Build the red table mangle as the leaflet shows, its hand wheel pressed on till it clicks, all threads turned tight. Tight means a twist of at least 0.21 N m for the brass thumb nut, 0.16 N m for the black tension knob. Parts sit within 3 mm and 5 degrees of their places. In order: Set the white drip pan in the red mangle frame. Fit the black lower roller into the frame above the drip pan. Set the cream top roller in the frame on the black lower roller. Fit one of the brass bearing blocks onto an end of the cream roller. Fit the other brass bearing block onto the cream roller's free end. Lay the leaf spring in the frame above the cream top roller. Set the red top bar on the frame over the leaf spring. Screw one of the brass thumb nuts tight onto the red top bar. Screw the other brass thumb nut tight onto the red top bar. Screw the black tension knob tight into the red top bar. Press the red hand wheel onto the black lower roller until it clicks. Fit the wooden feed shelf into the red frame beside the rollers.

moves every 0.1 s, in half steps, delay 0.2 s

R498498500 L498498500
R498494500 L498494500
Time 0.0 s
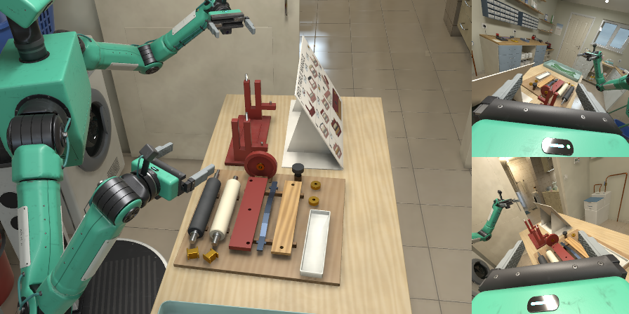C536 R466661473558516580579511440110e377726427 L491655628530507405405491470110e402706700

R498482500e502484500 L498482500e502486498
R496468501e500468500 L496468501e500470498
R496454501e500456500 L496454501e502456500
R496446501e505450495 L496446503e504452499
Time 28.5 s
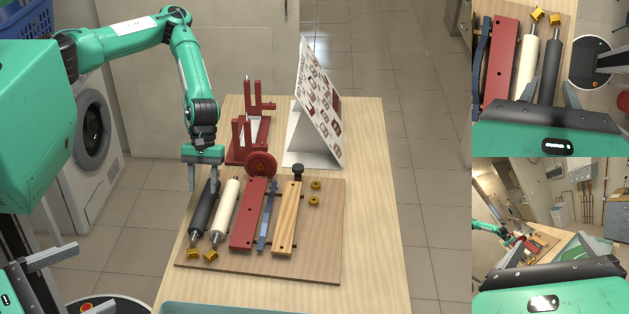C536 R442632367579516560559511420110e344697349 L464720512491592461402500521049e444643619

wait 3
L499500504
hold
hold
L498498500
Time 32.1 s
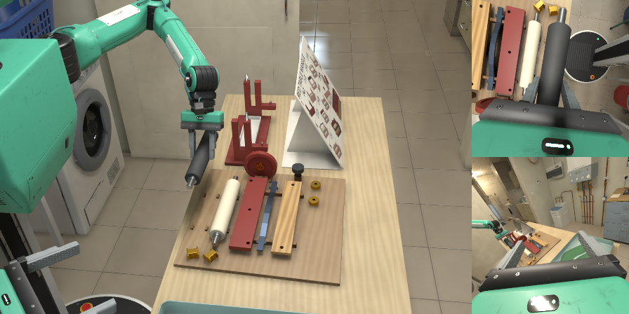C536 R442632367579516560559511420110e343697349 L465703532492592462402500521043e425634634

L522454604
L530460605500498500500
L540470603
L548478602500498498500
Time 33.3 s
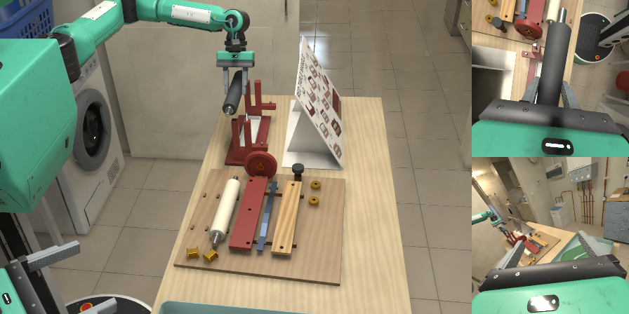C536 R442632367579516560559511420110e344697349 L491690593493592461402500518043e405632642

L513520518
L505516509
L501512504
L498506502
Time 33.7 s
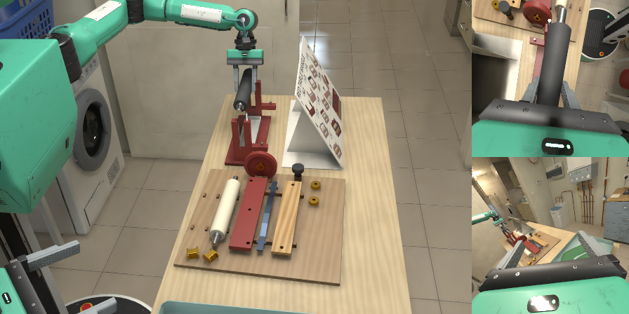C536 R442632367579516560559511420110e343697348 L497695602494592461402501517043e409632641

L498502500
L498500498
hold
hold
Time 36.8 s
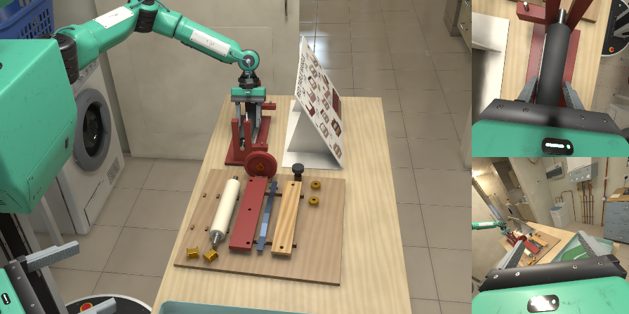C536 R442632367579516560559511420110e343697348 L498727601494592462402501517053e417638637

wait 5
L500500502
hold
hold
hold
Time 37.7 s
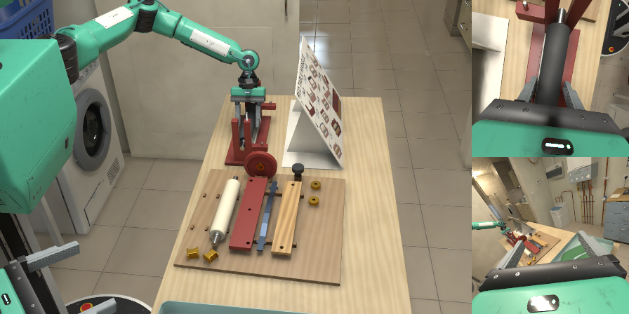C536 R442632367579516560559511420110e343697348 L498728602494592462402500518053e417638637

L498480500
L496458499
L493430493
L485414482498500500500
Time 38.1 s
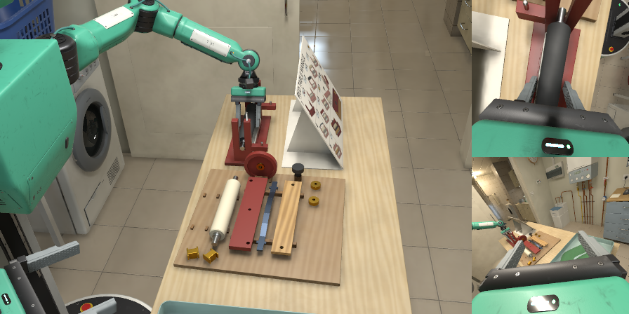C536 R442632367579516560559511420110e343697348 L498727602493592462402500518053e417638638

L470410464
L455416446496502501500
L447424433
L444432428496502501497
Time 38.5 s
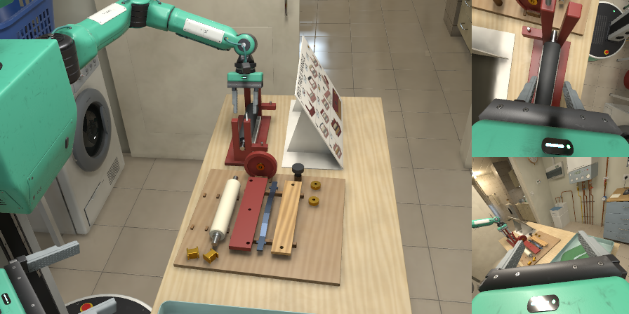C536 R442632367579516560559511420110e343697348 L495711598494592462402501517053e411634640

L447442417494500503497
L452454408494500503500
L460474401494502503500
L471492393494502501500
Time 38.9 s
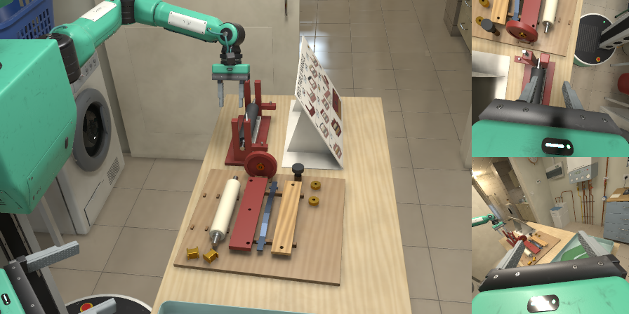C536 R442632367579516560559511420110e343697348 L484697583493591460402501518050e403633643

Re500500500 L483510389494502501500e550496484
L492524392494502501500
L498532393494502501500
L498540395494502501497
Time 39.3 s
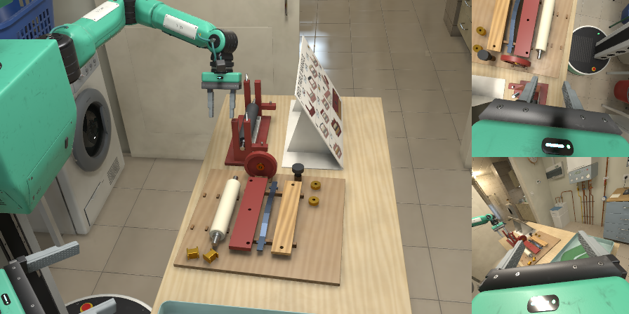C536 R442632367579516560559511420110e344697348 L478695562492590457402500519050e408633641

L498540397494500501500
L498538397494500501500e578510456
L500538395
L500536397496502499500
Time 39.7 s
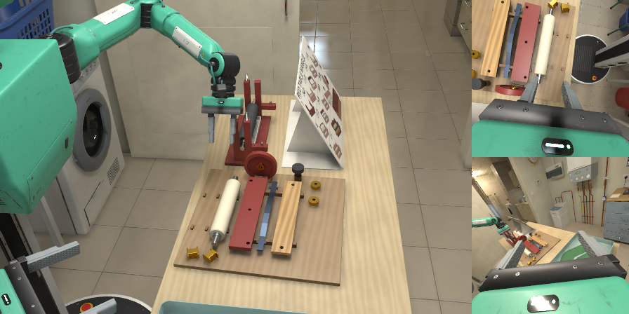C536 R442632367579516560559511420110e343697348 L478702540490588454402500520047e424634635

L500536407494502499500
L500534421
L500534445
L499534466498500500500e530512471
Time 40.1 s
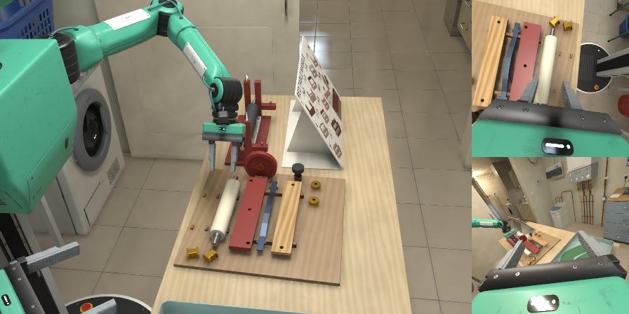C536 R442632367579516560559511420110e343697349 L478710518489587451402500522047e440638624

L498528484
L499522494
L500518498
L498514500
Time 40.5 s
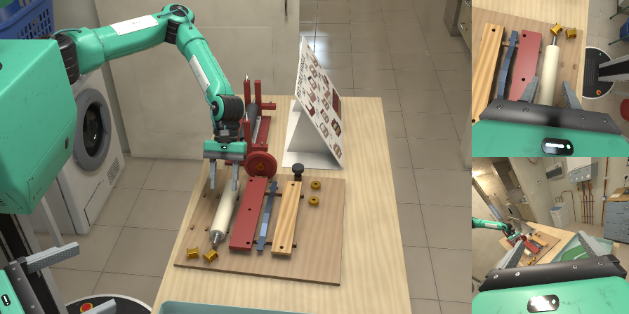C536 R442632367579516560559511420110e343697348 L478718509489586450402500522047e446641617

L498508500
L498506500
hold
hold
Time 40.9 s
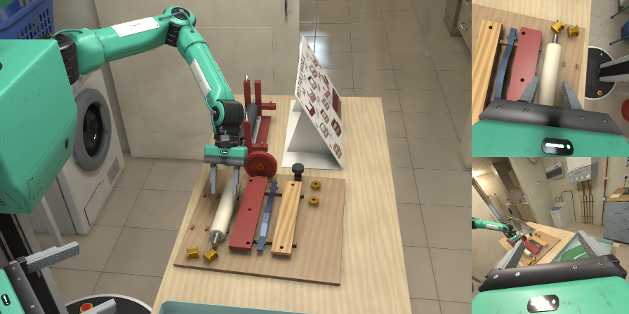C536 R442632367579516560559511420110e343697348 L478721509489586450402500522047e447642616

L498498502
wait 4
L498498502
hold
hold
hold
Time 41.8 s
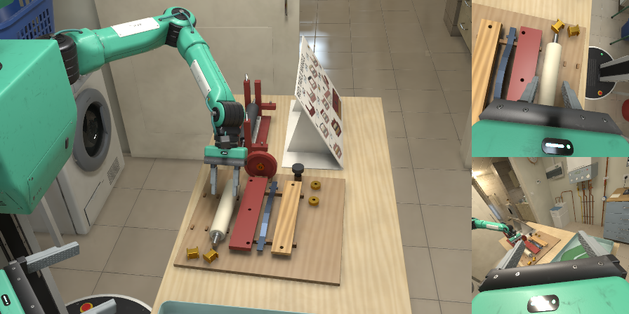C536 R442632367579516560559511420110e343697348 L478721509489586450402500522047e447643616

L498516502
L498536502498498498500
L498556500
L498562502
L498552500
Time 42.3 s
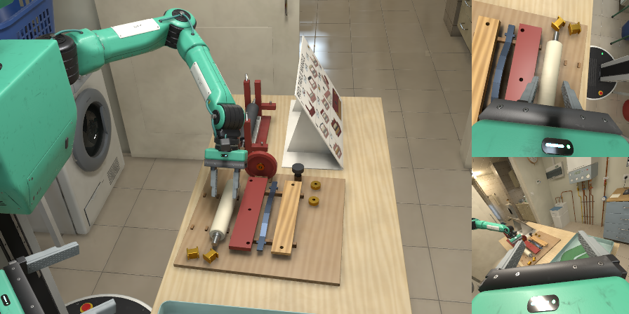C536 R442632367579516560559511420110e343697348 L478725509489586449402500521047e447644616

L498534502
L498516500
L498504502
hold
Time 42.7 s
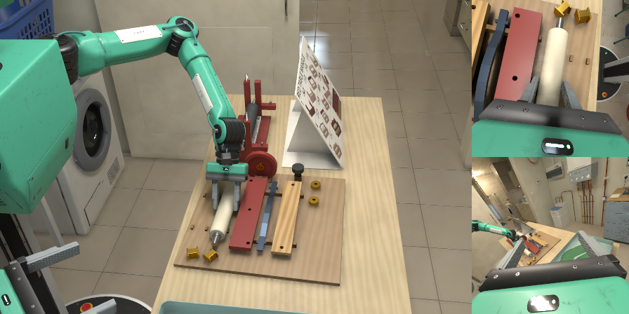C536 R442632367579516560559511420110e343697348 L478736509490585449402501521047e448650614

L498498502502500500484
hold
L498498500500500500500
hold
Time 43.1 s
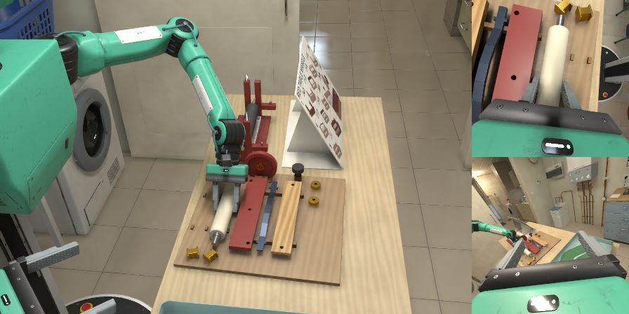C536 R442632367579516560559511420110e343697348 L479736509490586449402501521044e448650614

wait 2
L498480500
L498456500e499478506
L500422502e494460515
L497396509
L495384523
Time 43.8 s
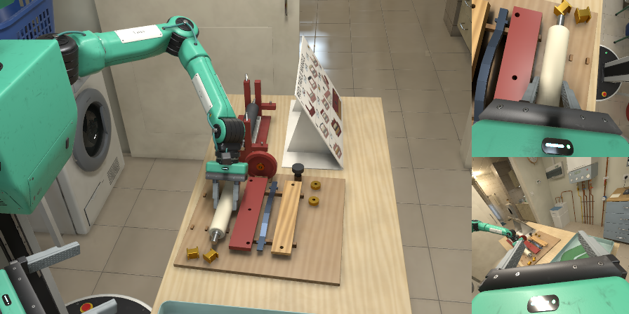C536 R442632367579516560559511420110e343697348 L479733509490586450402501521043e448648614

L496386539
L495398559
L491410576
L490424591498498500500
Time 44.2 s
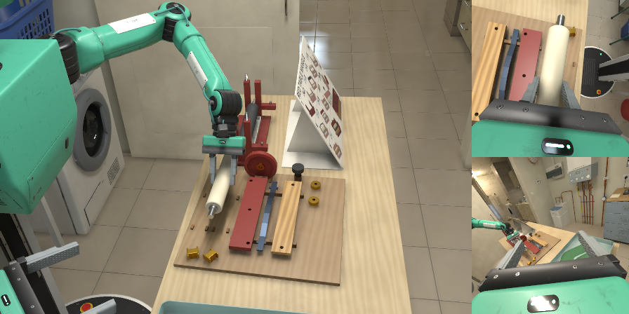C536 R442632367579516560559511420110e343697349 L478709515490586450402501521043e439637624

L489434599
L490444605
L494450606
L503458609500498500500
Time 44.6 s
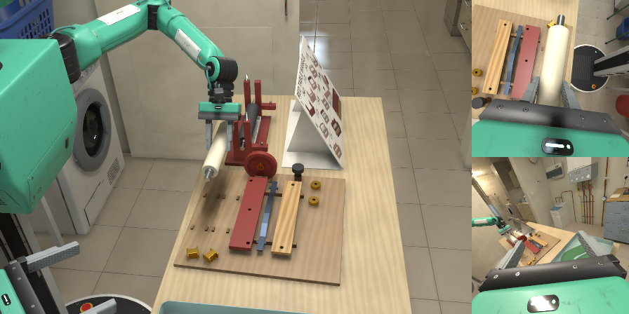C536 R442632367579516560559511420110e343697349 L476696531490586449402501520043e426634633

L509464612
L518472615
L526482613500498502500
L537492610
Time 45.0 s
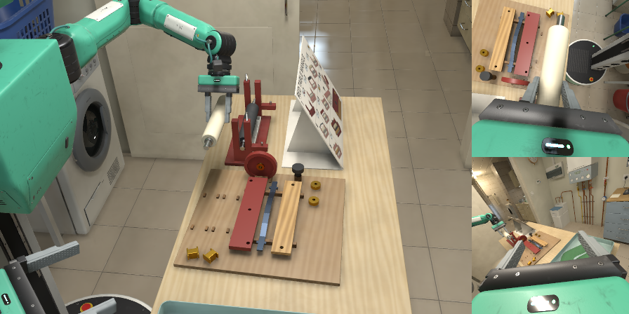C536 R442632367579516560559511420110e343697349 L476688554491586449402501520043e410632641

L543500607500498500500
L549506606
L550508602
Re500502500 L549512596500498500500e525496492
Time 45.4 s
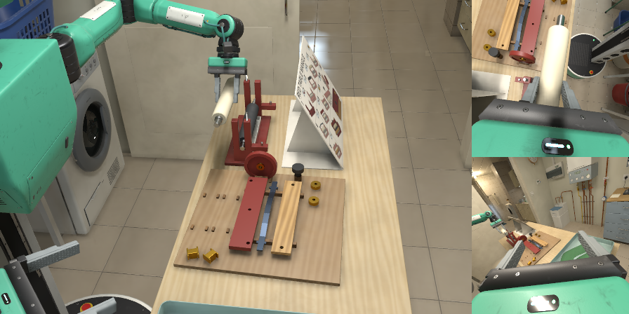C536 R442632367579516560559511420110e343697349 L484687576490586449402500519043e404632643

L545512584e529494491
L534514564
L521522543
L510524525
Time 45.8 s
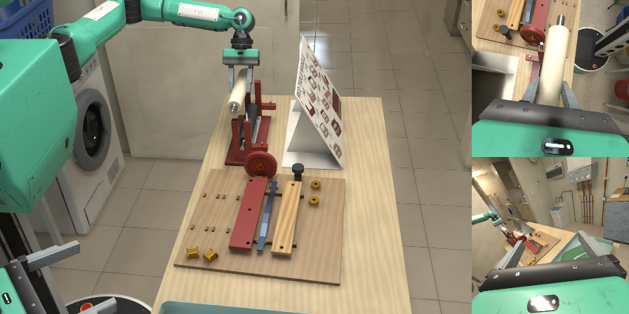C536 R442632367579516560559511420110e344697349 L494690596491585449402500518043e408632642

L504520514
L501512504
L498508500
L498504498
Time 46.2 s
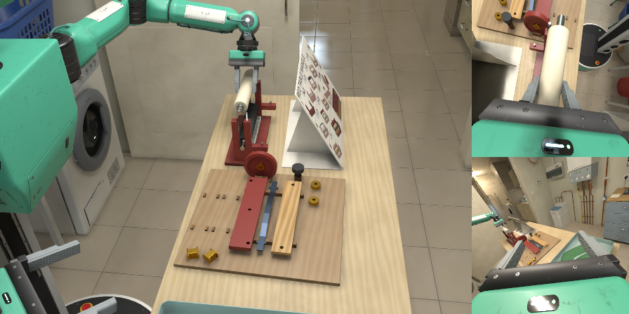C536 R442632367579516560559511420110e343697349 L498696602491585449402500518043e410633641

L498500500
L498496500
hold
hold
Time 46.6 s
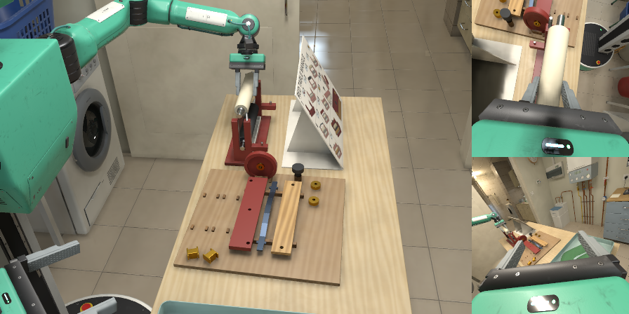C536 R442632367579516560559511420110e343697349 L498699603491586449402500518043e411633640

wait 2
L497492496
hold
L497490496
hold
L496492499
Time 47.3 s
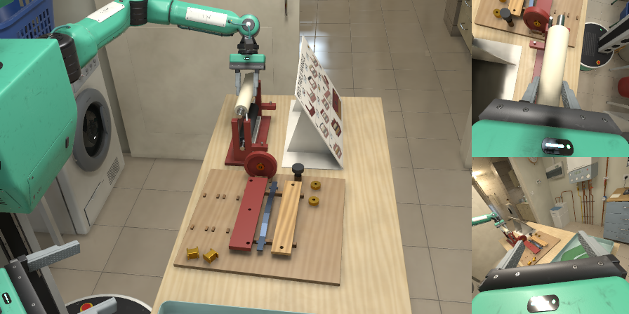C536 R442632367579516560559511420110e343697349 L498699602491586449402500518043e411633640

hold
L498498498
L498508498500498500500
L498518498
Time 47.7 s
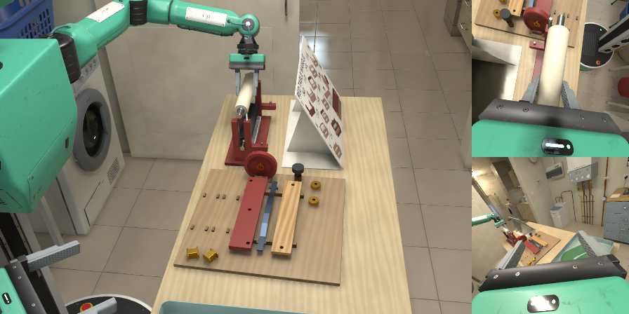C536 R442632367579516560559511420110e343697349 L498698602491586449402500518043e411633640

L498522498
L498532498
L496548499
L496554501
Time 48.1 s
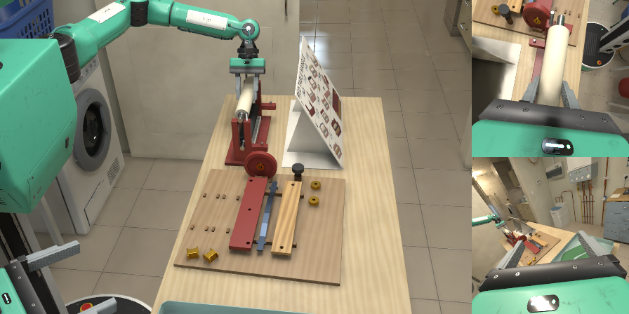C536 R442632367579516560559511420110e343697349 L498703602491586449401500517043e412634640

L498544500
L498528500502500500500
L496514499
L496504501
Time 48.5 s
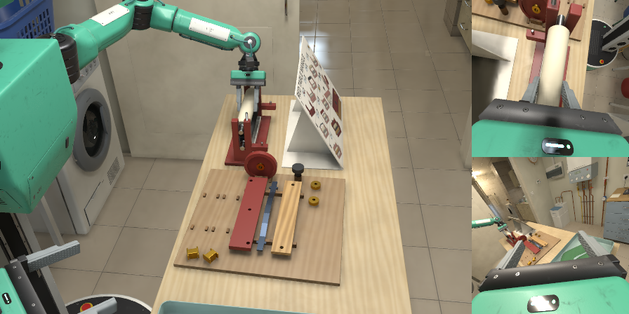C536 R442632367579516560559511420110e343697349 L498714602491585449401500517043e414636639

hold
hold
hold
L498498498502500500510
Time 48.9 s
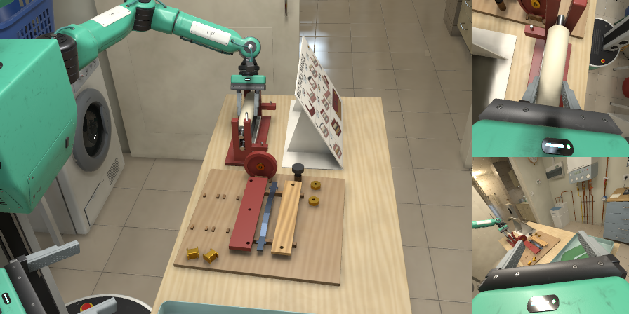C536 R442632367579516560559511420110e343697349 L498717602491586449401500517043e415637639

L498496498
hold
hold
hold
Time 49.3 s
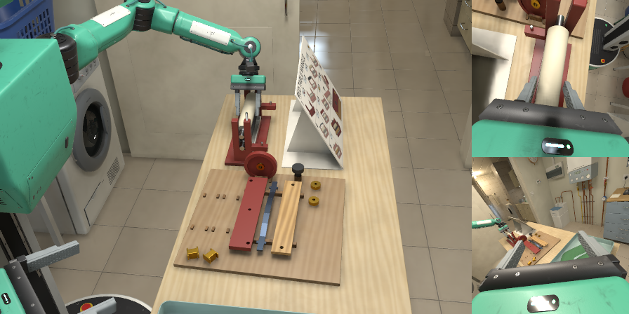C536 R442632367579516560559511420110e343697349 L498717602491586450401500517053e415637639

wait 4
L498498500
L498500502
hold
hold
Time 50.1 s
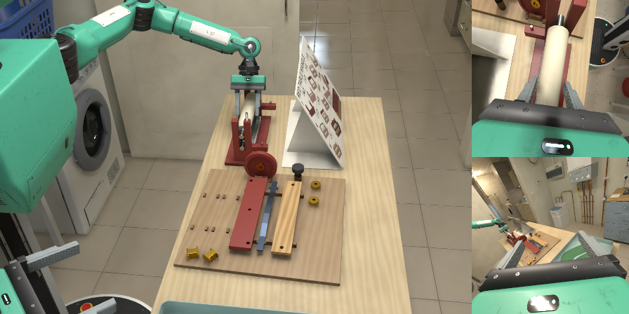C536 R442632367579516560559511420110e343697349 L498717602491586450401500517053e415637639

hold
L498478498
L497458496
L493434491
L484422478500496500500
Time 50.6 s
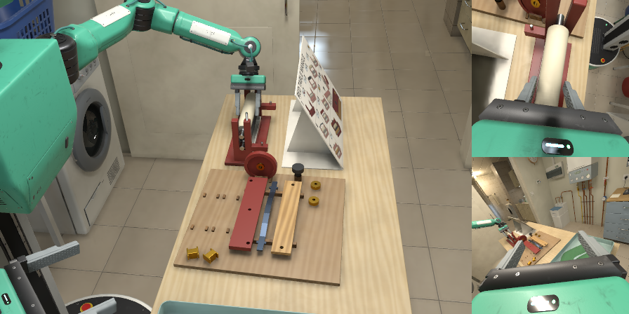C536 R442632367579516560559511420110e343697349 L498716602491586450401500517053e415637639

L471430454502490500500
L457446430504486501497
L447460415504482501500
L444468410504480501500
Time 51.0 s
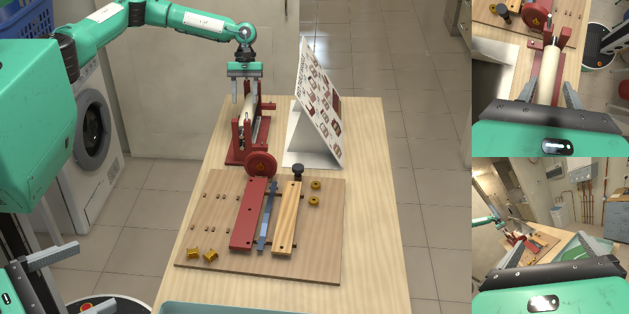C536 R442632367579516560559511420110e344697349 L495702597493587450401500513053e408634641

L443474406504480501500
L447478403502480502500
L452484400502480502500
L458492395502480502496
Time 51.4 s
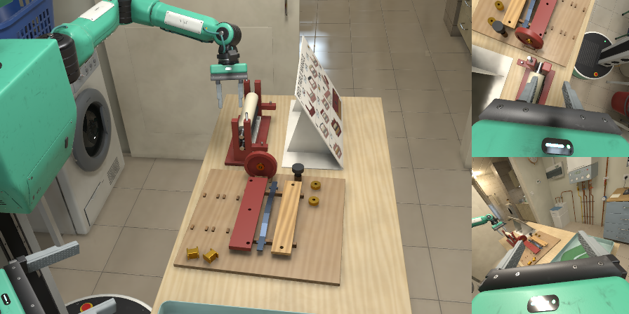C536 R442632367579516560559511420110e344697349 L484695579499589454400499500050e400633644

L467500394502478502500
Re500500498 L473506393502478502500e554496484
L481512392502478502500
L488516393504478499497
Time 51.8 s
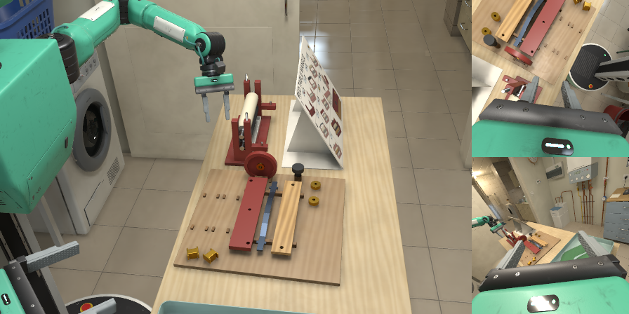C536 R442632367579516560559511420110e344697349 L475694557505590456401498484046e403633643

L487524391502478500500
L489524390502478500500
L492524392502478500500e606506439
L492524392502478500497
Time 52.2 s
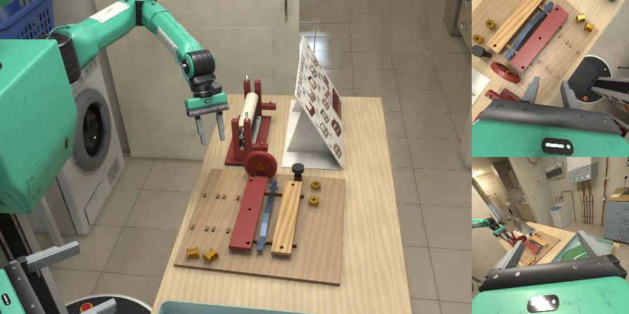C536 R442632367579516560559511420110e343697348 L472698535511591460405498469043e420633637

L492522394500478500500
L490524392500478500500
L490524392500476498500e596526398
L492524392500476498500
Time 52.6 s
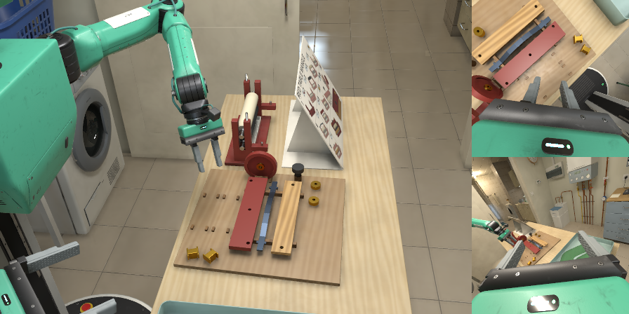C536 R442632367579516560559511420110e343697349 L471703512517591463411498455040e442636622

L492522394500478498500
L490522396500478498500
L491522404500480498500e553532387
L492522418500482498500
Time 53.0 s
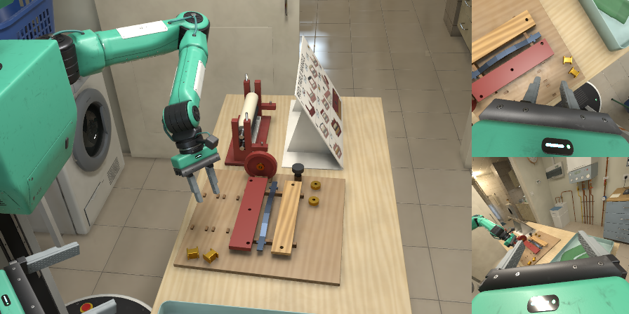C536 R442632367579516560559511420110e343697348 L469708489523591467420499441040e461642599

L495526442500488498500
L495530464500492498500
L498528484
L497522494
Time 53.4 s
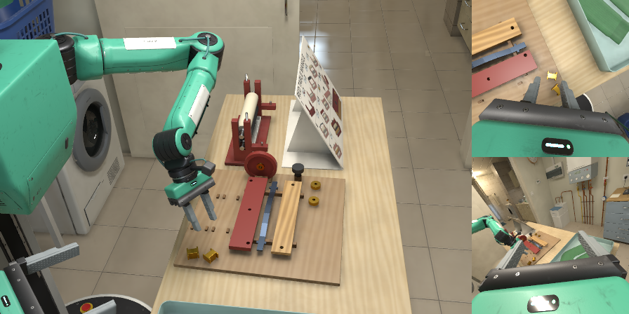C536 R442632366579516560559511420110e343697348 L468714471528591471428500431040e469649578

L498518498
L498512498
L498508500
L498506502
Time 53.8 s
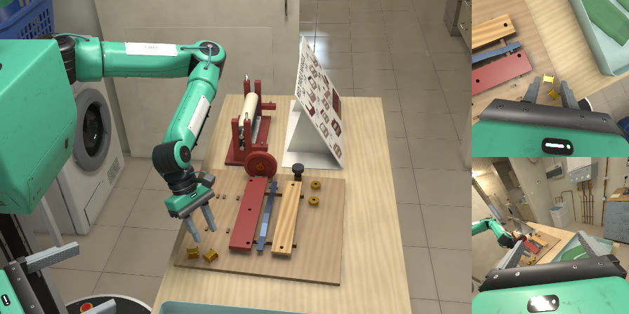C536 R442632367579516560559511420110e343697348 L468719468529591471429500430040e470654575

hold
hold
hold
hold
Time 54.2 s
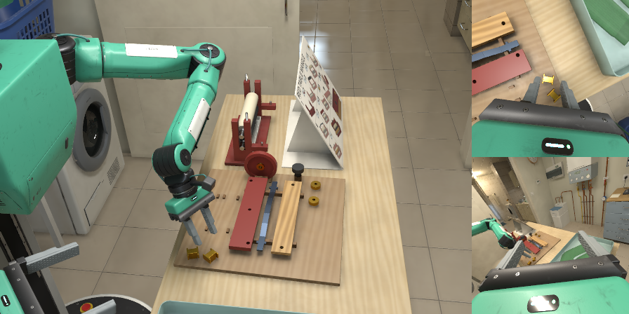C536 R442632367579516560559511420110e343697348 L468721468529591471429500430040e470655574

hold
L499498504
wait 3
L500516502
L501536504e496516501
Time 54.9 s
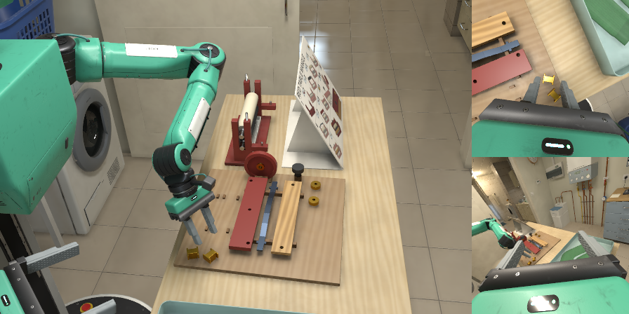C536 R442632367579516560559511420110e343697348 L468721469529591471429500430040e469655575

L499556504498502500500e494524499
L499562504
L498554502
L498534502
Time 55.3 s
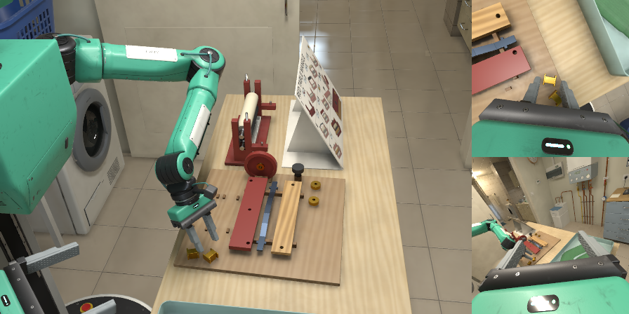C536 R442632367579516560559511420110e343697349 L468729469529591470428500430040e469658575

L498516502
hold
hold
L498498502500500500478
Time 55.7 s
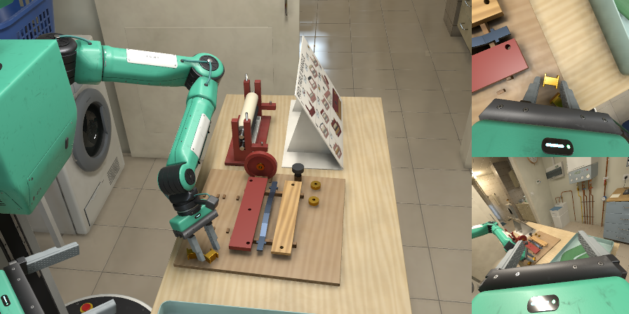C536 R442632367579516560559511420110e343697348 L468736469529591470428500430040e467663574

hold
hold
hold
hold
